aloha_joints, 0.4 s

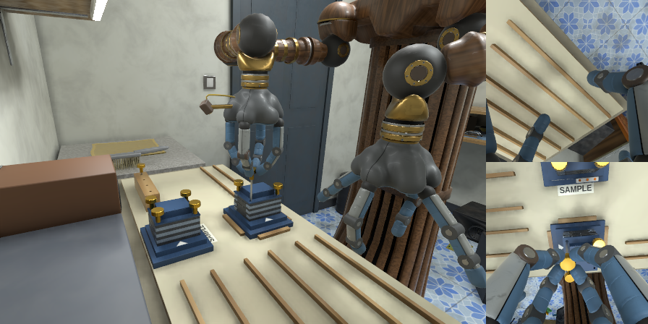R joints 6 88 -90 84 88 -91 -145, 660 149 183, -1 -2 -100, -73 -69 2, 19, tips 0 -18 179, 19 -1 180, 0 21 179, -19 1 178. L joints 77 95 -105 123 85 -74 50, 531 409 115, 0 0 -100, -100 -6 0, 88, tips 0 54 179, 146 0 158, 0 -54 179, -146 0 157. Torso joints 370. Camera 951 688 391, -42 -85 -31, -90 44 2
[1.339, 1.654, -1.839, 2.151, 1.490, -1.296, 0.870, 0.45, 0.000, 0.054, 0.179, 0.146, 0.000, 0.158, 0.000, -0.054, 0.179, -0.146, 0.000, 0.157, 0.101, 1.532, -1.567, 1.462, 1.531, -1.583, -2.538, 0.10, 0.000, -0.018, 0.179, 0.019, -0.001, 0.180, 0.000, 0.021, 0.179, -0.019, 0.001, 0.178, 0.370]

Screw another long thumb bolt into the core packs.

[1.339, 1.654, -1.839, 2.151, 1.490, -1.296, 0.869, 0.45, 0.000, 0.055, 0.179, 0.146, 0.000, 0.157, 0.000, -0.054, 0.179, -0.146, 0.000, 0.158, 0.100, 1.527, -1.570, 1.460, 1.525, -1.580, -2.538, 0.02, 0.000, -0.006, 0.172, -0.001, 0.000, 0.169, 0.001, 0.002, 0.169, -0.002, 0.002, 0.170, 0.370]
